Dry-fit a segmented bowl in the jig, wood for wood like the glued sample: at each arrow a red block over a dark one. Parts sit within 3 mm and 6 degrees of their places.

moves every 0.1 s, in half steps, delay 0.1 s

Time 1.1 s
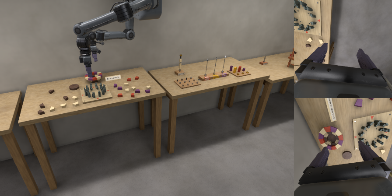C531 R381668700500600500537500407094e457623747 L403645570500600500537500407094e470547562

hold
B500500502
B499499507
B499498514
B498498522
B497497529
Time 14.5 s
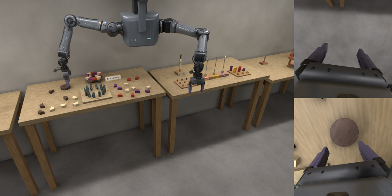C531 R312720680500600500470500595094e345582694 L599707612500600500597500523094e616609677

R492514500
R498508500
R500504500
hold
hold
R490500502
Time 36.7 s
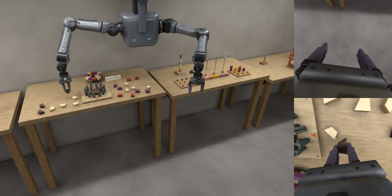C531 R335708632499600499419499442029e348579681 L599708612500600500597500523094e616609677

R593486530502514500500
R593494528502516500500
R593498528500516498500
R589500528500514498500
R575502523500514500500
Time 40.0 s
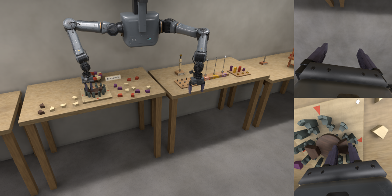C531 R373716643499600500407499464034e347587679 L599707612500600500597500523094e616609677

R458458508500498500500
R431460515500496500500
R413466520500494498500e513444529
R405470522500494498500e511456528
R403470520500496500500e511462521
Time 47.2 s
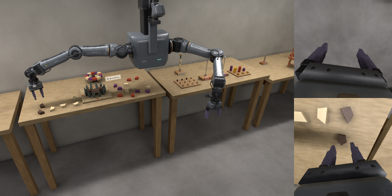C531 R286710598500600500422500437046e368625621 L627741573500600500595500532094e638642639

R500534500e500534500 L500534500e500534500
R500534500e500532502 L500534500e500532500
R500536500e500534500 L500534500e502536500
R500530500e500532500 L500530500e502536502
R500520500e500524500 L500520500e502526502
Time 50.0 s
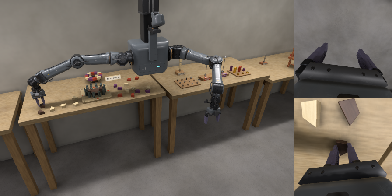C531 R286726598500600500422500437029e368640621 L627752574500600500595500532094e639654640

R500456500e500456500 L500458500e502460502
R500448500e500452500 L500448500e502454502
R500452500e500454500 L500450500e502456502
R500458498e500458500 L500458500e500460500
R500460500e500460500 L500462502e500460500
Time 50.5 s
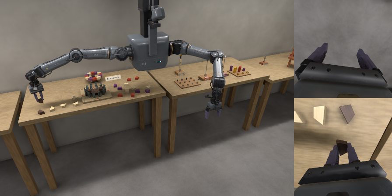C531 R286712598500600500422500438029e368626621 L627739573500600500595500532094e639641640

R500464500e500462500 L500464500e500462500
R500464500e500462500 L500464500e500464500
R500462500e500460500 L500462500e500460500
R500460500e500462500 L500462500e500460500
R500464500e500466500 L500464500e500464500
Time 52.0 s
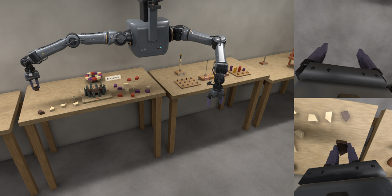C531 R286686598500600500422500438029e368601621 L627714573500600500595500532094e639615639

hold
hold
hold
hold
R510502504
R522504507500502500500
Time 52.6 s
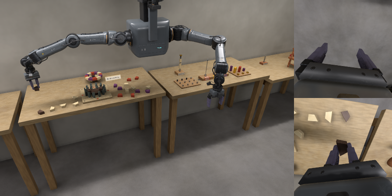C531 R287687598500600500422500438029e368600621 L627714573500600500595500532094e639615639

R535504514500510500500
R549506518500520498500e507430518
R561508523500528498500
R571512527500534500500
R573512527500536500500
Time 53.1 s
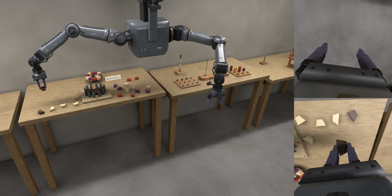C531 R299689603500600500412500452029e369585625 L627714573500600500595500532094e639615639

R575512527500538498500
R573512527500538498500
R573514527500536498500
R573514527502536498500e508474544
R573512527500536498500
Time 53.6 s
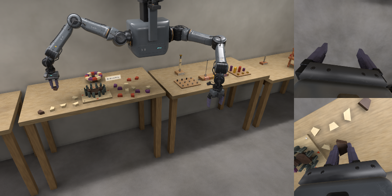C531 R322693611500600500401500490029e373570639 L627714573500600500595500532094e639615639

R573512527500536500500
R573512527500536500500
R573512527500536498500
R571512527500536498500
R573512527500536500500
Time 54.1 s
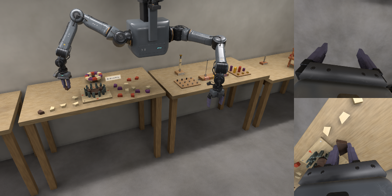C531 R342697619500600500403500525029e375565650 L627714573500600500595500532094e639615639

R573512527500536500500
R571512525500536498500e507498534
R573514527500536498500e505500532
R573514527500536500500e505500528
R573512527502536500500e505500526
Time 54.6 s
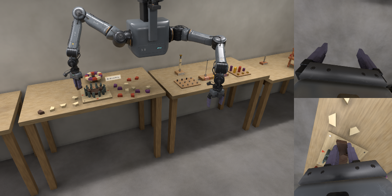C531 R362700626500600499418500557029e377564659 L627713573500600500595500532094e639615639

R571512527502536498500
R571512527500536498500
R571512525500536500500
R567514525500536500500
R557514521500536500500
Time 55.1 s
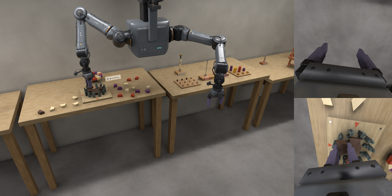C531 R380703633500600500440500580029e378564663 L627714574500600500595500532094e639615639

R545514518500536500500
R530516511500528500500e492520508
R514516505500520500500
R504512502
R500508500500504500500
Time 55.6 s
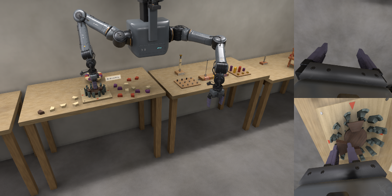C531 R389708637500600500463500593029e376569665 L627714573500600500595500532094e639615639

hold
hold
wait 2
R500518502
R500536502
R500536500
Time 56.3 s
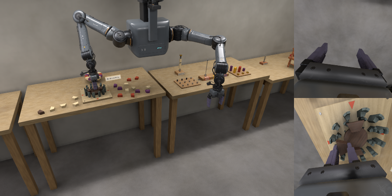C531 R389711637500600500464500593029e373573663 L627714573500600500595500532094e639615639

R500528500
R498520500
R500514500
R500508500
hold
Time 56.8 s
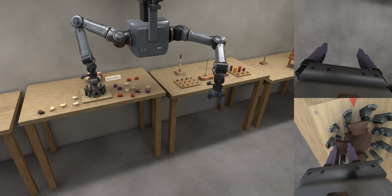C531 R389718637500600500464500593029e371578660 L627714573500600500595500532094e639615639

hold
R500502500500500500510
R500502500500500500505
hold
hold
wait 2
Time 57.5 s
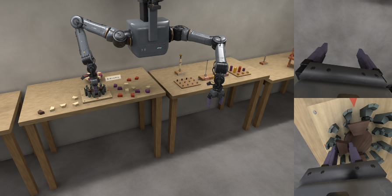C531 R389718637500600500464500593034e371578660 L627714573500600500595500532094e639615639

hold
hold
R500486500
R498472498500500500512e513476521
R484462491500506500500
R467456479500512500500
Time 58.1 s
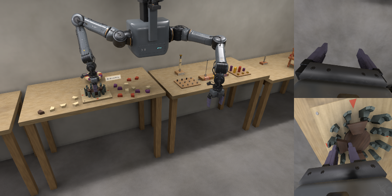C531 R387712636500600500466500594035e373573663 L627714574500600500595500532094e639615639

R444460463500516500500
R426468453500518500500
R418472448500520500500e500496492
R416474446500522500500e496504490
R418476446500522500500e493506484
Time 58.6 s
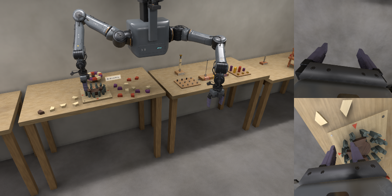C531 R370704625500600500481500598046e375569663 L627713573500600500595500532094e639615639

R418474448500520500500e491508480
R418474446500520500500e489512475
R418476446500520500500
R416476448500520500500
R418474448500520500500
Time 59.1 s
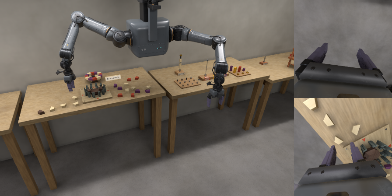C531 R345696608500600500503500600046e372573655 L627714573500600500595500532094e639615639

R418474446500520502500
R416474446500522502500
R418476448500522500500
R418476448500520500500
R416474446500520502500
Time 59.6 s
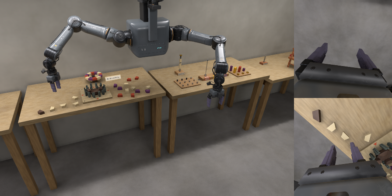C531 R322689594501600499523500597046e369580640 L627714574500600500595500532094e639615639

R420474448502520502500
R440482461500516502500
R457488474500510502500
R465488480500508502500
R467488479500508500500
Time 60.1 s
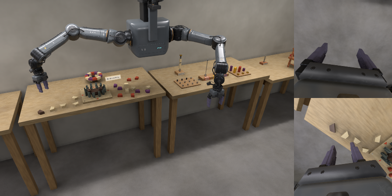C531 R306684584500600500536500593046e369590623 L627714574500600500595500532094e639615639

R467490481500510500500
R473494485500510500500
R477494487500508502500
R478496489500508502500
R479494487500508500500
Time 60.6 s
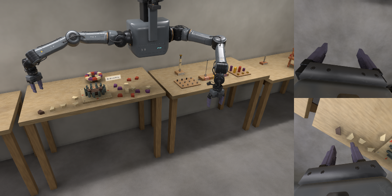C531 R299682579500600500544500590046e371597612 L627714573500600500595500532094e639615639

R479494487500508500500
R477492487500508500500
R479494487500508500500
R484496491
R492498496500502500500
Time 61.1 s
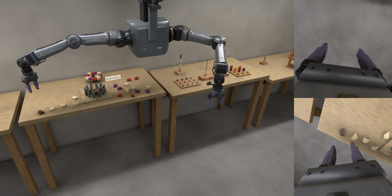C531 R294680576500600500550500586046e373601608 L627714573500600500595500532094e639615639

R496500498
hold
hold
hold
R500504500 L500502500
R500512500e500510500 L500512500e500512500
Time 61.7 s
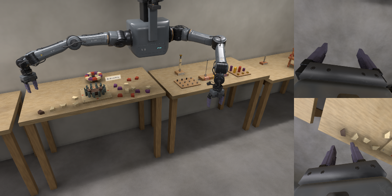C531 R293680575500600500551500586046e373602608 L627714573500600500595500532094e639615639

R500524500e500524500 L500524500e500526500
R500536502e500534500 L500536500e500536500
R500544502e500538500 L500544500e500540498
R500544500e500540500 L500544500e500540500
R500542498e500540500 L500542500e500540500
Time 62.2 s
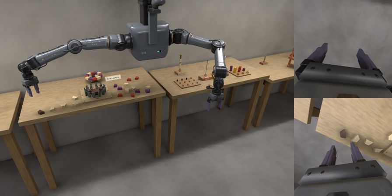C531 R294690576500600500550500586046e372611608 L627724573500600500595500532094e638625639

R500540498e500540500 L500540500e500540500
R500538500e500540500 L500540500e500540500
R500538500e500540500 L500540500e500540500
R500540500e500540500 L500540500e500542500
R500538500e500538500 L500536500e500538500
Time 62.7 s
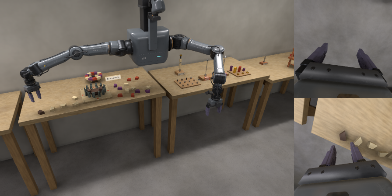C531 R294702575500600500550500586046e372622608 L627735573500600500595500532094e638636639

R500534500e500536500 L500534500e500534500
R500536500e500536500 L500536500e500536500
R500538500e500538500 L500538500e500538500
R500538500e500538500 L500538500e500538500
R498538500e500538500 L500538500e500538500
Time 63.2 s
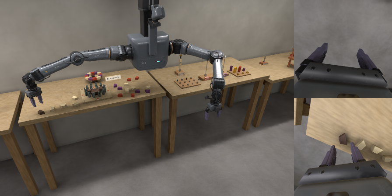C531 R294712575500600500551500586046e373633608 L627746573500600500595500532094e638647639

R498534500e500534500 L500534500e500534500
R500528500e500530500 L500530500e500530500
R500530500e500530500 L500530500e502530502
R500530500e500532500 L500528500e502532502
R500522500e502530498 L500522500e502528502
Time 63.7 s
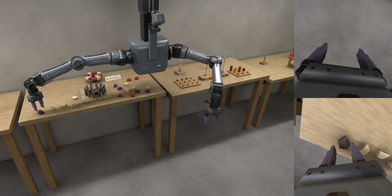C531 R293721576500600500551500586046e372642608 L627755574500600500595500532094e639656639

Re502516498 Le502514502
L500502500
hold
hold
hold
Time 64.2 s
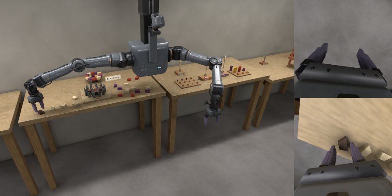C531 R293722575500600500551500586046e373644608 L627756573500600500595500532094e639658639

R502516500500502500500
R502526500
R500524502
R500516500
R500508500
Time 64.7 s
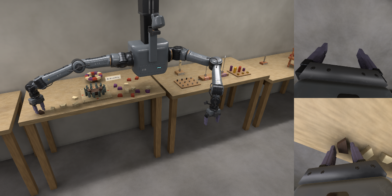C531 R294727576500600500551500586046e372646609 L627756574500600500595500532094e639658639

hold
hold
R500500500500500500475
hold
hold
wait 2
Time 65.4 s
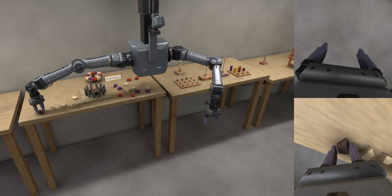C531 R294727575500600500551500586030e372646609 L627756573500600500595500532094e639658639

hold
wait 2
R500496500 L500496500
R500486500e500486500 L500486500e500486500
R500472500e500470500 L500470500e500470500
R500458500e500458500 L500458498e500458500
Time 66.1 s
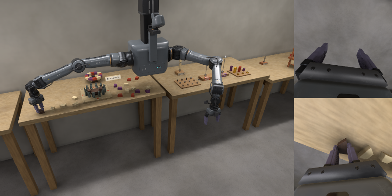C531 R294724576500600500551500586029e372645609 L627753574500600500595500532094e639656640

R500452500e500456498 L500454500e500458500
R500452500e500456498 L500454500e500458502
R500456500e500456500 L500456500e500458500
R500458500e500458500 L500458500e500458500
R500458500e500458500 L500458500e500458500
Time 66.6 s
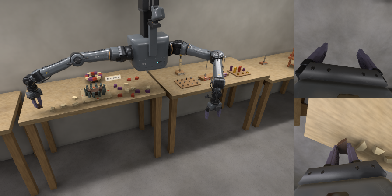C531 R294712575500600500551500586029e372633609 L627741573500600500595500532094e639645640

R500458500e500458500 L500458500e500458500
R500460500e500458500 L500460500e500458500
R500464500e500460500 L500464500e500460498
R500472500e500466500 L500472500e498466498
R500486500 L500486500e498480498
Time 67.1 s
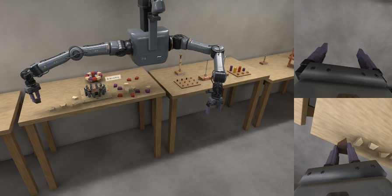C531 R294701575500600500551500586029e372621609 L627729573500600500595500532094e639633640

hold
hold
hold
hold
hold
B504501496
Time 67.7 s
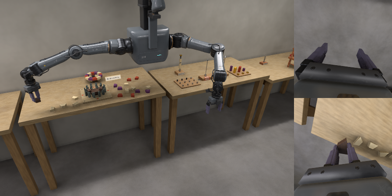C531 R294700575500600500551500586029e372619609 L627729573500600500595500532094e639630639

B513504486
B525507474
B537509463
B546511454
R500498496 L500498496 B553513446
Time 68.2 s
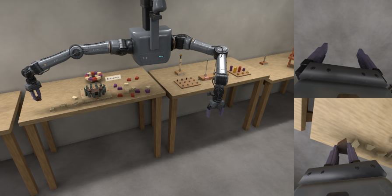C531 R292700583500600500557500582029e374619610 L625729556500600500597500525094e641630621

B558514441
B561514439
B560514440
B557513443
B551512449
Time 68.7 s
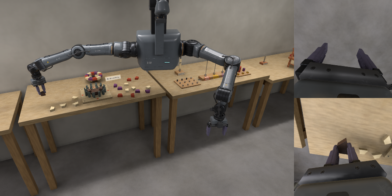C531 R293700603500600500574500567029e378619612 L612728503500600500600500502094e642630563

B543511456
B533509466
B523506477
B511502489
hold
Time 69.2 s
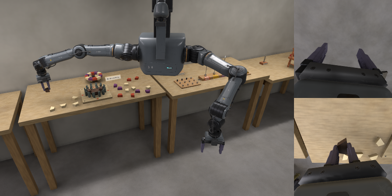C531 R296700616500600500584500554029e381619612 L595728467500600500599500487094e634630522

hold
hold
hold
hold
hold
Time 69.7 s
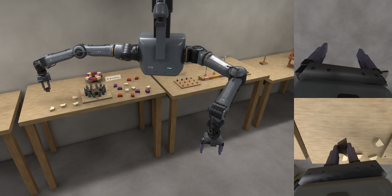C531 R296700617500600500584500554029e381619612 L595729468500600500599500487094e634630522

hold
hold
hold
hold
Re500492504
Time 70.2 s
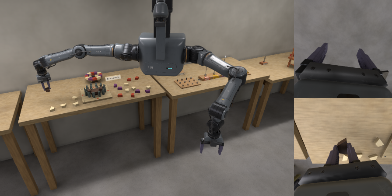C531 R296700617500600500584500554029e381619612 L595729468500600500599500486094e634630522

hold
Re502484506
R506500500
R518500507
R529502515500494500500
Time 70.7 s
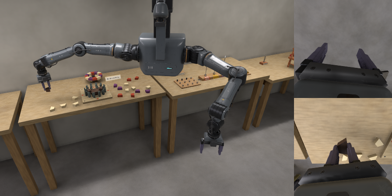C531 R297700617500600500584500554029e382615613 L595729468500600500599500487094e634630522

R541502522500486500500
R553502526500480500500
R565502533500472500500e521422525
R574504537500468498500e525426521
R580506540500468498500
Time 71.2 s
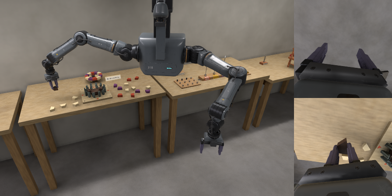C531 R311700625500600500572500569029e386597620 L595728468500600500599500487094e634630522

R580506538500466500500
R578504537500464500500
R576504537500464498500
R576506537500466498500
R578506539500466498500
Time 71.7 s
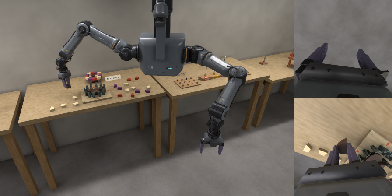C531 R335702637500600500542500591029e394579624 L595729468500600500599500486094e634630522

R578504539500466500500e516470491
R576504539500466500500e513476485
R576504537500466498500e511482488
R576504537500466498500e510484492
R576506539500466500500e508488494
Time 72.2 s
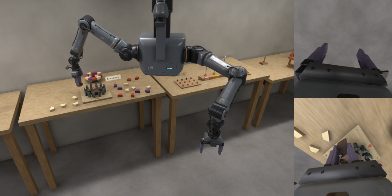C531 R357703648500600500510500599029e398573621 L595729468500600500599500486094e634630522

R576506539500466500500
R574504537500466500500
R569506535500466500500
R559508529500466498500
R545512522500468498500
